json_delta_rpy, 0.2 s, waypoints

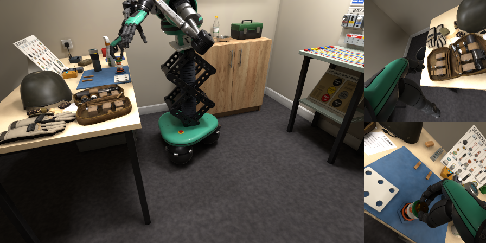R 455 -6 868, 0 2 -100, 99 12 0, 19, tips 14 29 124, 24 62 125, 6 63 125, -10 42 56, -22 42 51. L 346 478 1031, 0 1 -100, -85 -53 -1, 96, tips 15 12 123, 21 -106 124, 4 -106 125, -12 -107 122, -28 -104 102. Base. Camera 388 1541 1207, -19 -84 -51, -97 25 -5

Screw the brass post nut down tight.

{"right": {"position": {"x": 2.4, "y": 1.4, "z": 0.0}, "rotation": {"roll": -0.6, "pitch": -0.1, "yaw": -27.9}, "grip": 0.05, "thumb": {"thumb_x": 2.6, "thumb_y": 11.6, "thumb_z": -2.7}, "index": {"index_x": -0.7, "index_y": -4.3, "index_z": -1.1}, "middle": {"middle_x": -0.2, "middle_y": -5.9, "middle_z": -2.2}, "ring": {"ring_x": 0.4, "ring_y": -0.7, "ring_z": 0.9}, "little": {"little_x": 0.9, "little_y": -1.1, "little_z": 1.1}}, "left": {"position": {"x": 0.0, "y": -0.9, "z": 0.7}}, "base": {"forward": 0.1, "left": 0.0, "turn_left": 0.0}}
